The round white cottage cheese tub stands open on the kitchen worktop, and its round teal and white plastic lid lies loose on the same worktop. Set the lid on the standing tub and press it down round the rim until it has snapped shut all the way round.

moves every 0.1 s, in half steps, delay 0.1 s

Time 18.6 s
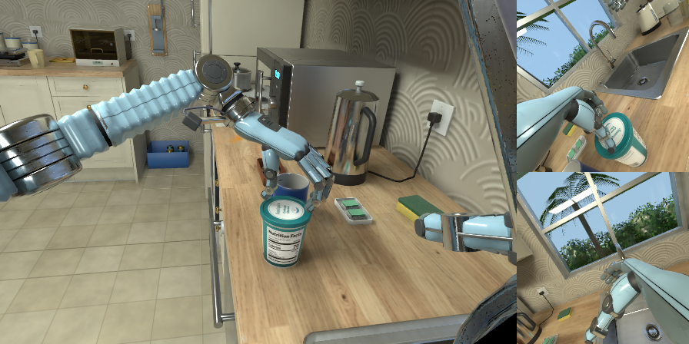C527 R544528292500545589600501500108t516523626i525655627m507655627r489656622l472656603e532533187 L516575380500600500406500535066t516452628i525370628m507370628r489369623l472366606e426548352

hold
L498506502
L496512501
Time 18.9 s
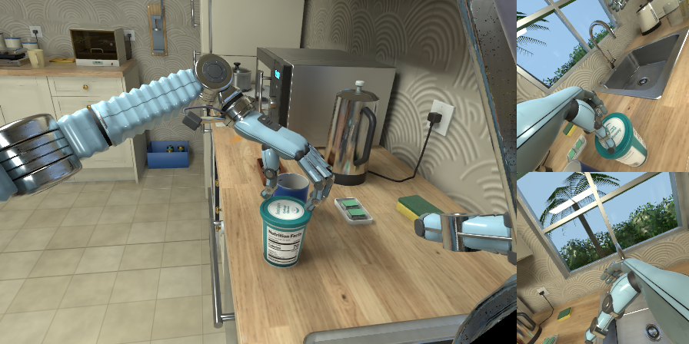C527 R544528292500545589600501500108t516523626i525655627m507655627r489656622l472656603e532533187 L516575380500600500406500535066t516452628i525370628m507370628r489369623l472366606e426547352

L496514501
L496516500
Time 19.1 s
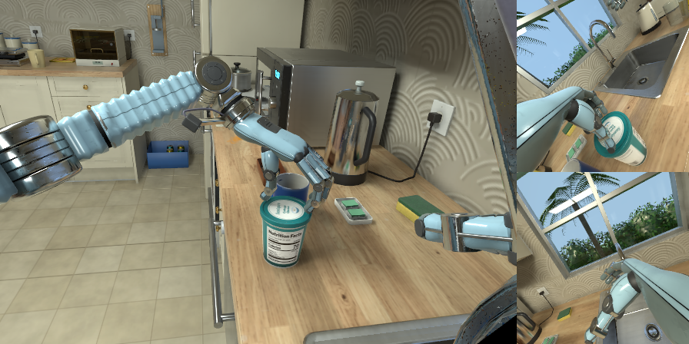C527 R544528292499545589600501500108t516523626i525655627m507655627r489656622l472656603e532533187 L516577380500600500406500535066t516452628i525370628m507370628r489369623l472366606e425549353

L498522500
L498528500
